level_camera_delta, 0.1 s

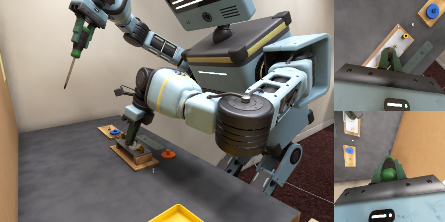R -268 -54 675, -31 91 -28, -36 -39 -85, 29. L -126 254 645, -38 91 18, 43 0 90, 10. Base. Camera 322, -1 25 97, 100 2 0

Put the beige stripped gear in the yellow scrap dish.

R500500500500500500472 L500490500500500500490 B500500500
